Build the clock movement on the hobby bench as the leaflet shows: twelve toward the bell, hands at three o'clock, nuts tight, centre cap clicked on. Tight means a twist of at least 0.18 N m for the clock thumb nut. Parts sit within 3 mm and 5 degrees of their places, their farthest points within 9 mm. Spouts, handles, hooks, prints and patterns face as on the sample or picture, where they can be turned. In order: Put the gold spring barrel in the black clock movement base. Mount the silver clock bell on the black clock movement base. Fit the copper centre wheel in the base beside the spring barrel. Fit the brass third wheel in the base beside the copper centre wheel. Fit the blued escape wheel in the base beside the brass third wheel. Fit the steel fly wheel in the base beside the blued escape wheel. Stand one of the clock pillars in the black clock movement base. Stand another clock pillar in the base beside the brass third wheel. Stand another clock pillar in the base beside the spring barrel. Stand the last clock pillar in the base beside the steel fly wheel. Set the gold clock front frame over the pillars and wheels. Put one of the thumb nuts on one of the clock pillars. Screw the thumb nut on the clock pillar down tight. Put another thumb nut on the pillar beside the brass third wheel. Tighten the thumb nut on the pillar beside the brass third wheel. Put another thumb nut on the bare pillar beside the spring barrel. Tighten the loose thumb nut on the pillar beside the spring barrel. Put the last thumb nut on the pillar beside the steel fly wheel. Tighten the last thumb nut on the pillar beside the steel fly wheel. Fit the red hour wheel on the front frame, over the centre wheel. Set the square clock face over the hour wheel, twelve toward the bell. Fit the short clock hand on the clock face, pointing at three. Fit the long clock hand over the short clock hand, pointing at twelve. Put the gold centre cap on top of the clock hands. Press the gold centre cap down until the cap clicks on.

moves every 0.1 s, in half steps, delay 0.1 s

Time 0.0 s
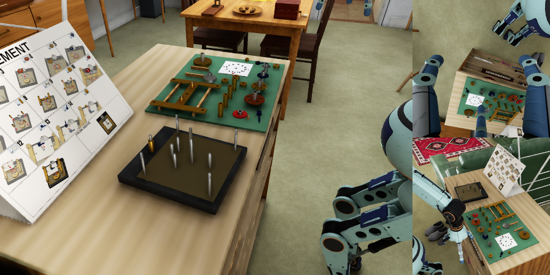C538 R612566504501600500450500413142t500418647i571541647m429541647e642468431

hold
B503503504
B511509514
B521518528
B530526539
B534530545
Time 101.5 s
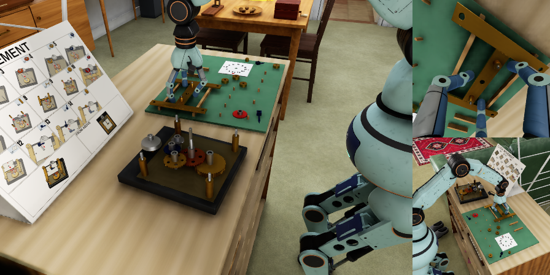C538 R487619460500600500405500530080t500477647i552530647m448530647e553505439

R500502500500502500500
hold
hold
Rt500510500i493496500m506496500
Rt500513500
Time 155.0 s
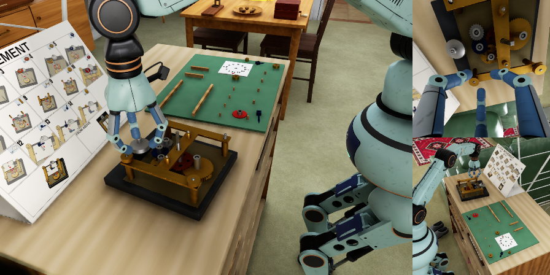C538 R466596371501600499539499408039t500473646i524514647m476514646e547514397

R469504491
R475502491
R483500494
R492500497
R496500498
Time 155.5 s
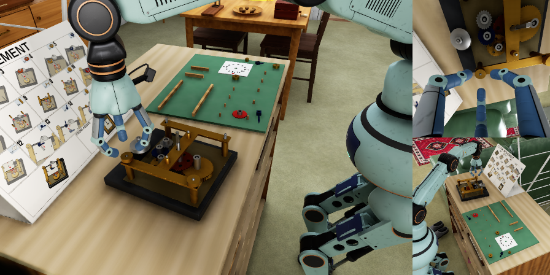C538 R460596369501600499539499408039t500473646i524514647m476514646e542525395

hold
hold
R500512500
R500522500
R500526500
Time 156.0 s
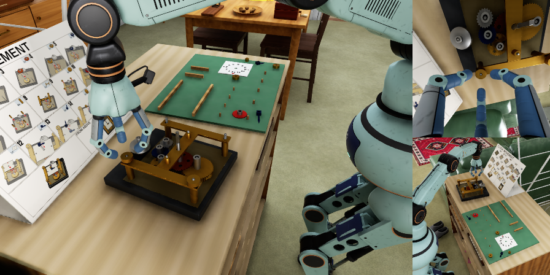C538 R460597369501600499539499408039t500473646i524514647m476514646e541525394

R500522500
R500520500
R500516500
R500510500
hold
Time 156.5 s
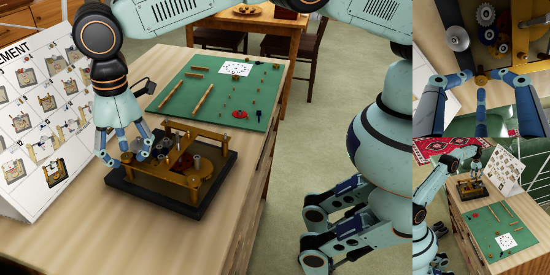C538 R460603369501600499539499408039t500473646i524514647m476514646e541527394

hold
hold
R505500487
R513500476
R524500482
R533500494t500501500
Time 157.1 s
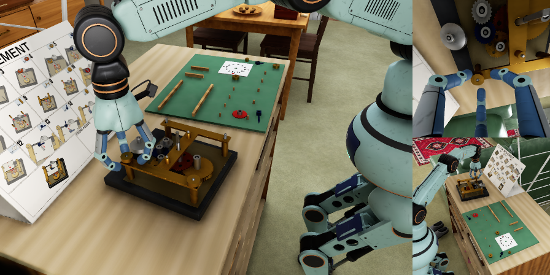C538 R461603366501600499539499408042t500469647i524514647m476514646e542524393

R534500490t500504499
R525500479t500505499
R506500472t500504499
R489500469
R474502472
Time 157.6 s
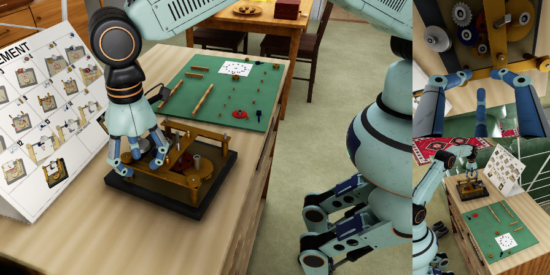C538 R467603361501600499539499408039t500474646i524514647m476514646e545521391

R462502481
R462502498t500497501
R466502513t500496502
R478502523t500496502
R492502530t500494502
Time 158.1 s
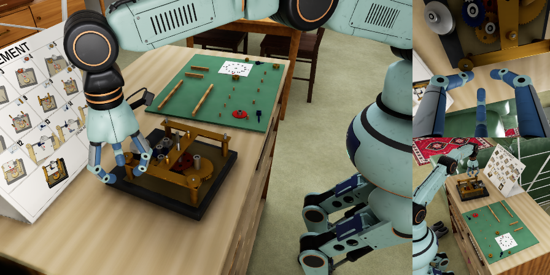C538 R459603359501600499539499408037t500476645i524514647m476514646e540534389

R509502530t500493502
R525502529t500493502
R540502522t500496501
R544498508
R536498491t500503499
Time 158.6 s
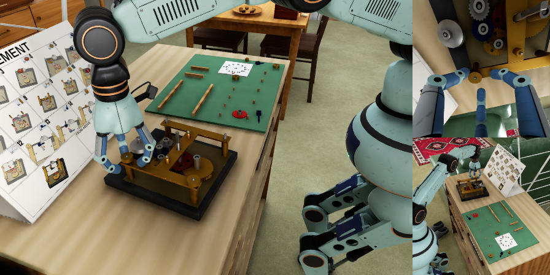C538 R463603366501600499539499408043t500467648i524514647m476514646e544521394

R520500481t500504499
R505502473t500504499
R491500470t500503499
R475500471t500503499
R460500478t500502499
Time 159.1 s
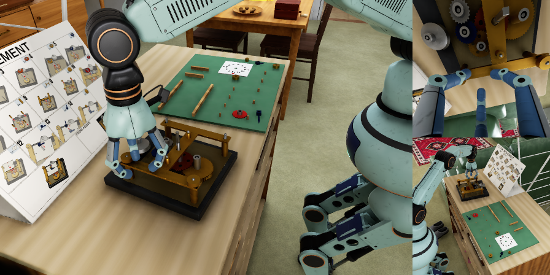C538 R467603361502600499538499408040t500471647i524514647m476514646e545521391

R458502496
R463504513t500497501
R478502523t500496501
R492502530t500495502
R509500530t500494502
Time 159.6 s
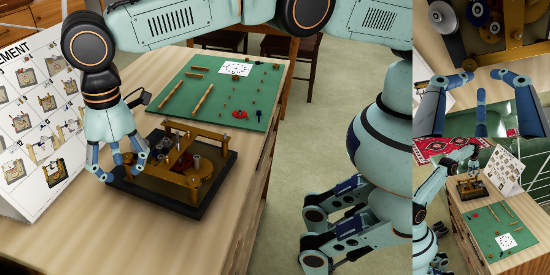C538 R458603360501600499539499408037t500476645i524514647m476514646e539534390

R525500529t500493502
R540502522t500496501
R544498508
R534498492t500503499
R520500481t500504499
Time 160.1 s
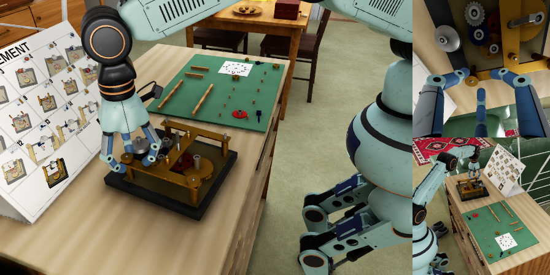C538 R465603365501600499539499408043t500467648i524514647m476514646e545519394

R505502473t500504499
R491500470
R475500471t500504499
R458500476
R456502495
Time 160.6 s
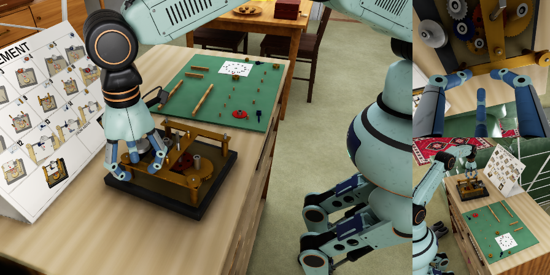C538 R464603358501600499538499408038t500475645i524514647m476514646e542527389

R464504512t500497501
R478502523t500497501
R492500530t500495502
R502500540t500494502
R510502546t500493502
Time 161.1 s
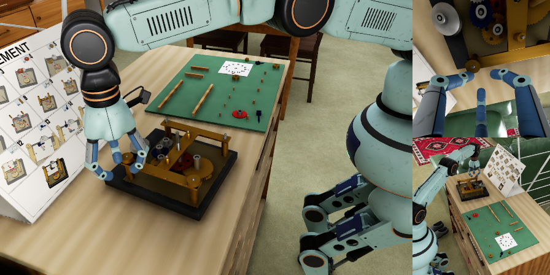C538 R458603362501600499539499408037t500477645i524514647m476514646e540533391

R515502539t500492502
R509496519t500498500
R503500506t500501500
R500502503t500503499
hold
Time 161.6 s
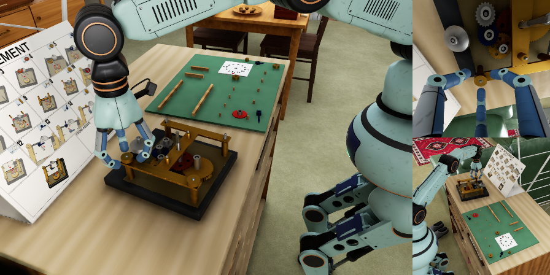C538 R460603368501600499539499408041t500470647i524514646m476514646e541527394

Rt500501500
Rt500506500i495497500m505497500
R499502499t500511500i490494500m510494500
Rt500512500m510494500
Rt500507497i491495496m508495496
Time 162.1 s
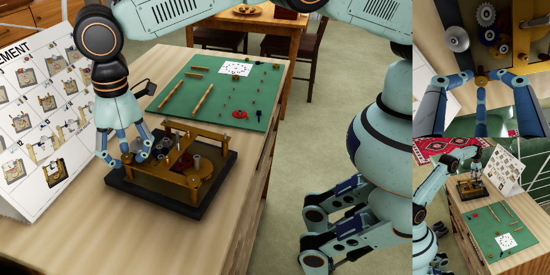C538 R460603369501600499539499408030t500477647i520512647m480512647e541527394

Rt500515492i481489488m518490489
Rt500522487i473484480m527485481
Rt500522488i473485481m527485481
Rt500522487i472485480m528484480
R499498499500506500500t500525485i470484477m531482476
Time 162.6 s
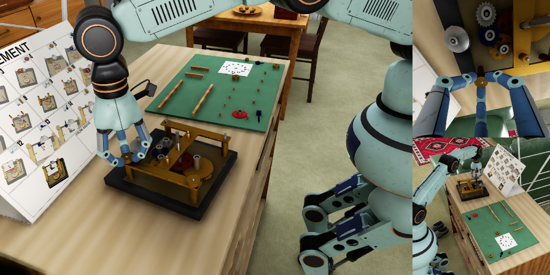C538 R460604369501600499539499408018t500483645i515508645m485509645e541527394

R499498499500536500500
R500498500500568500500
R500498500500580500500m529481477
R500498500499578499500i467489477m527479477
R501496499499574499500t500523486i465491477m525476478
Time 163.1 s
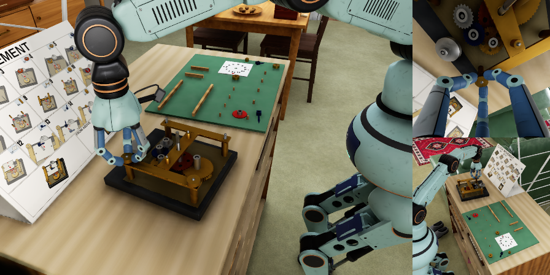C538 R459604369501600499498499400018t500484645i517503645m489512645e541526395

R501496499500568500500
R501496499500562500500i464493477m523474478
R501496499500558500500
R500498500500554500500i464495477m523473477
R500498500500546500500i464496477m523472477
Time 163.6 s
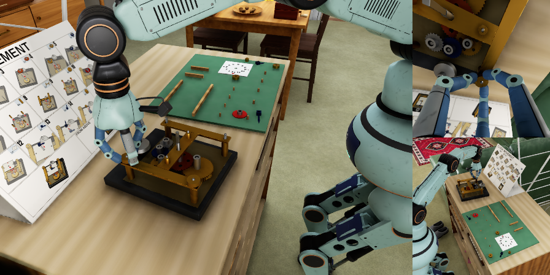C538 R460604369500600499437499422018t500484645i517502645m489513645e541525395

R500496500500528500500i463497477m522471476
hold
Rt501523486i463498477m522470476
hold
R500498500500506500500t501523486i462499477m521469476
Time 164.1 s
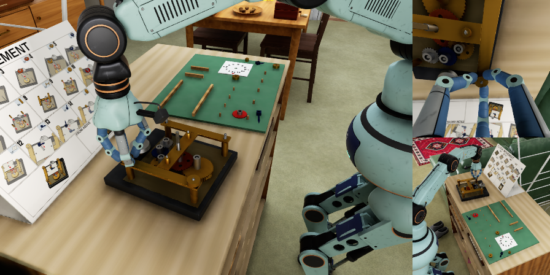C538 R460604369500600499426499433018t500484645i517502645m489513645e542525395

R500498500500522500500
R500496500500536500500t501523486i462501477m521468476
R499498501497528500500
Rt501523486i462502477m521467475
R499496501500504500500t501523486m521466475
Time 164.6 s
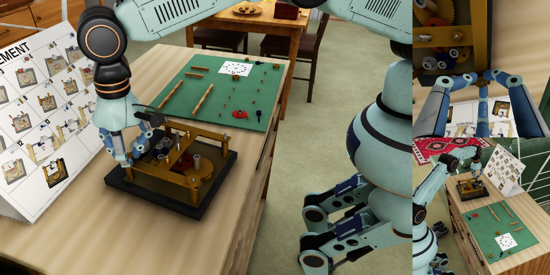C538 R460604369499600499415499447018t500484645i516503645m488513645e542525395

Rt501523486i462502477
Rt501523486i462503477m521466474
R499498501t501519490i469500483m519473481
Rt500508497i501493500m506493496
Rt500497501i530495515m494517508
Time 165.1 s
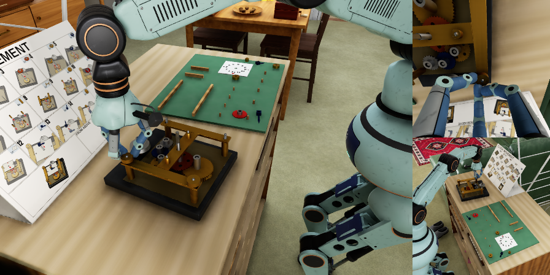C538 R460604370500600499414499448013t500486644i486509630m492490637e542525395

Rt500494501i530498513m491519508
Rt500493500i524500509m491519507
Ri518500506
Rt500482503i510501506m503501500
Rt500485501i502498501m511494494
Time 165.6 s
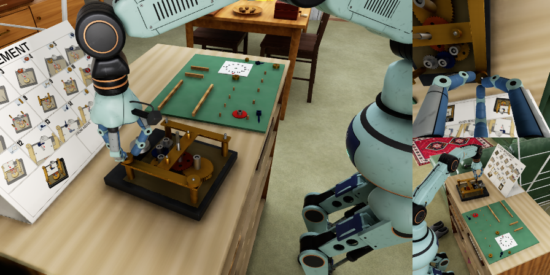C538 R459602369499600499414498449018t500478645i507506640m482510645e542525395

R503508497t500500501i517508507m496503501
R504500499i521509508m492505502
R504488499i524511509m490506503
R503474497i522510508m495503502
R500464500i504502501m499501500
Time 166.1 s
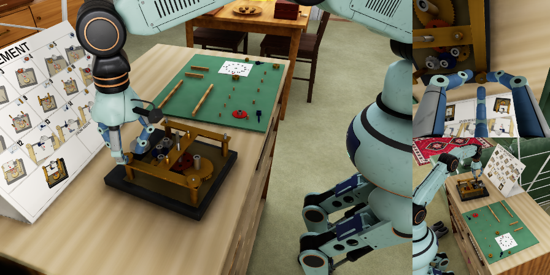C538 R460601369499600499414499448037t500475647i526514648m478513647e542523395

R500464500i495498499
R500472500i492497498m501499500
R500486500i494498498
hold
hold
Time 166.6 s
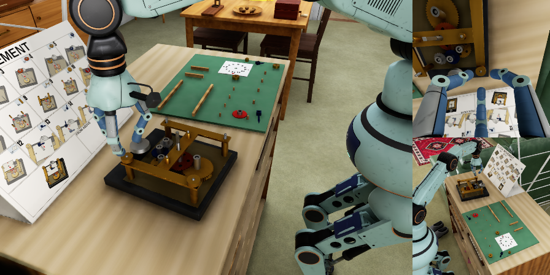C538 R460593369499600499414499448035t500475647i522513647m478513647e543522395

hold
B500504500
B500511500
B500519500
B500526499
B500530499
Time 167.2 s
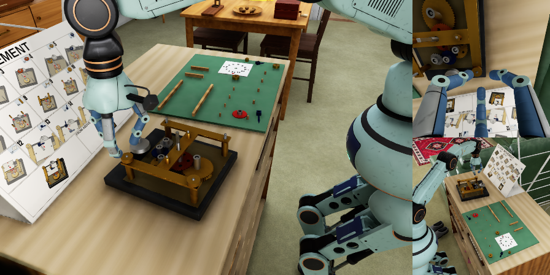C538 R458594363499600498414499448035t500475647i522513646m478512647e540522388

B500531500
B500531500
B500529500
B500524500
B500517500
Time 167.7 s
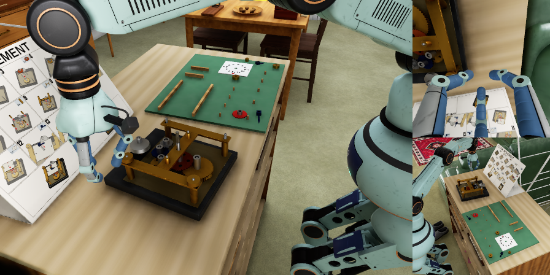C538 R453594348499600499414499448035t500475647i522513646m478512647e535522373

B500508499
hold
hold
hold
hold
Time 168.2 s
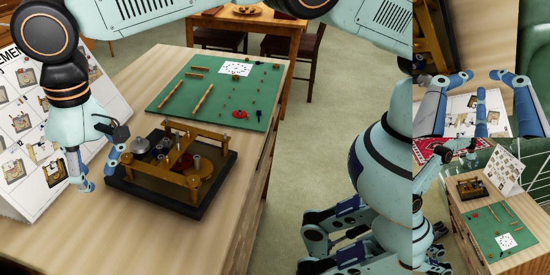C538 R452594345499600499414499449035t500475647i522513646m478512647e535522371

hold
hold
hold
R504488507
R509476519
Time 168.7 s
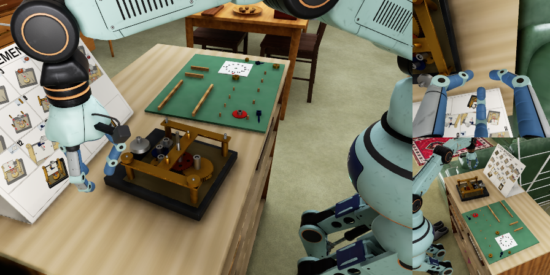C538 R452593345499600499414499449035t500475647i522513646m478512647e535522371

R523478547500504500500
R538490575
R548502597500506500500
R557510612500508500500
R558514616501508499500
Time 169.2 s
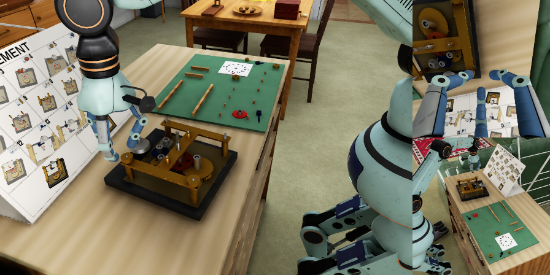C538 R462591367499600498412498453035t500475647i522513646m478512647e545503384

R559516617501510499500
R559516617501510499500
R558514616501510499500
R558516616501512499500
R558516616501512499500
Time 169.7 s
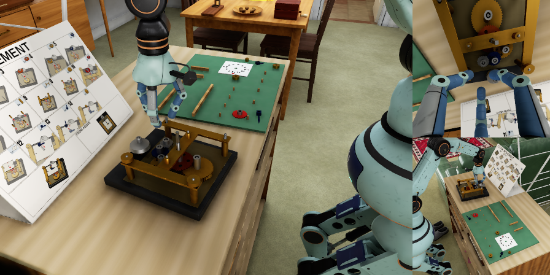C538 R479596399499600499408499461035t500475647i522513646m478512647e555491398

R558516616501512499500
R558516616501512499500
R557516615501512499500
R558516616501512499500
R558516616501512499500
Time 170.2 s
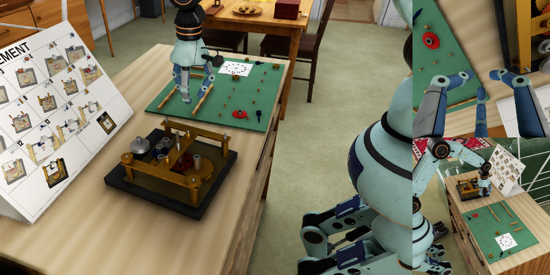C538 R494600430499600499404499472035t500475647i522513646m478512647e562487410

R559516617501512499500
R558516616503510500500
R558516616503510500500
R558516613501510499500
R557516615501510499500
